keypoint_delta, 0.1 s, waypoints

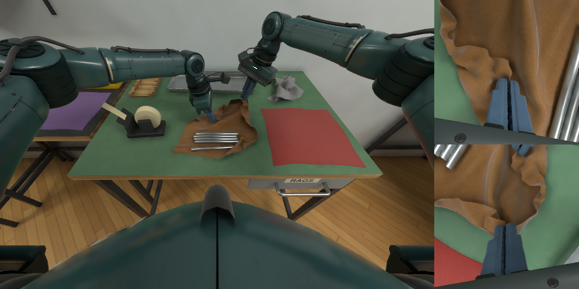R 101 316 496, -27 96 0, -73 -21 65, 2. L -20 385 456, 26 97 5, -1 6 -100, 2. Base. Head 0 50. Camera 1226, 0 77 64, 100 0 0

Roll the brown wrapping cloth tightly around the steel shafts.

R500500500496498503503500498 L500500500500499496500499505 B500500500 E501500
